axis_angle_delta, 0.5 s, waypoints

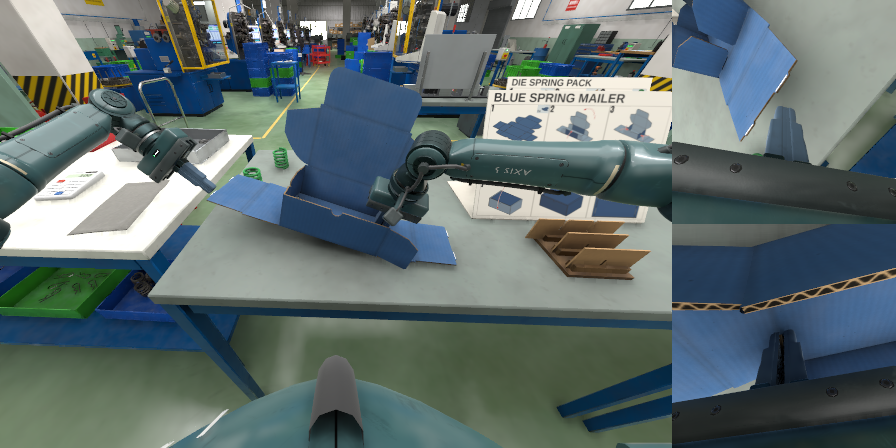R 510 -100 20, 26 23 -94, 18 94 28, 4. L 559 292 97, -11 -68 -73, -26 73 -64, 0. Base. Head 0 40. Camera 113 0 363, 76 0 -65, 0 -100 0

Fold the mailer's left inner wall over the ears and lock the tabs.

right position: 0.2 0.1 -1.3; rotation: 0.66 -0.75 0.01 2.6; gripper: 0.0
left position: -0.6 -3.1 -2.0; rotation: -0.88 0.19 -0.44 2.4
base: 0.0 0.0 0.0
